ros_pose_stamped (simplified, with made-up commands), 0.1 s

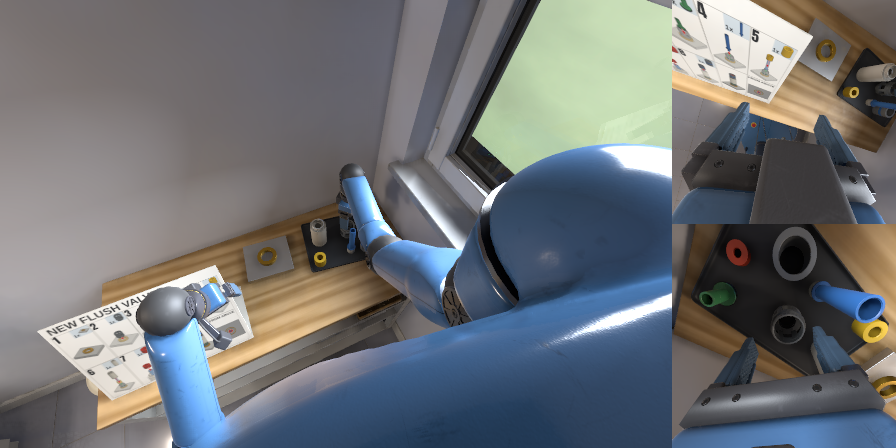R 574 -365 109, -1 1 -100, -60 80 1, 78. L 404 115 303, 33 -10 -94, 9 -99 14, 94. Base. Camera 93 -36 944, 48 -27 -83, -50 -87 0
right_pose: {position: {x: 0.5740, y: -0.3655, z: 0.1089}, orientation: {x: 0.317, y: -0.949, z: -0.006, w: 0.003}}
right_gripper: {position: 0.0780}
left_pose: {position: {x: 0.4037, y: 0.1147, z: 0.3032}, orientation: {x: 0.983, y: 0.056, z: 0.163, w: 0.061}}
left_gripper: {position: 0.0940}
base: {forward: 0.0000, left: 0.0000, turn_left: 0.000}

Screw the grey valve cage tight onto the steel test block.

right_pose: {position: {x: 0.5715, y: -0.3676, z: 0.0969}, orientation: {x: 0.327, y: -0.945, z: -0.001, w: 0.000}}
left_pose: {position: {x: 0.4027, y: 0.1150, z: 0.3036}, orientation: {x: 0.983, y: 0.056, z: 0.164, w: 0.061}}
base: {forward: 0.0000, left: -0.0001, turn_left: 0.000}
